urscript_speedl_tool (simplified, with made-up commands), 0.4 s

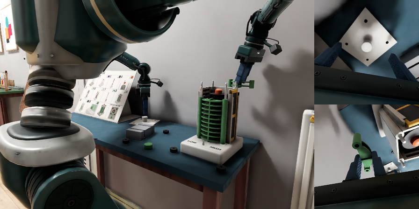R 310 43 744, -19 95 25, -77 1 -64, 24. L -64 212 1011, 0 100 0, 13 0 -99, 108. Base. Camera 285, 0 18 98, 100 0 0

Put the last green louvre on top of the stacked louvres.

right: speedl(in_tool([0.074, 0.156, -0.121, -0.08, -0.01, -0.21]), a=5)
right: rq_move(207)
left: speedl(in_tool([0.000, 0.000, 0.000, 0.00, 0.00, 0.00]), a=5)
left: rq_move(4)
set_base([0.000, 0.000, 0.000])
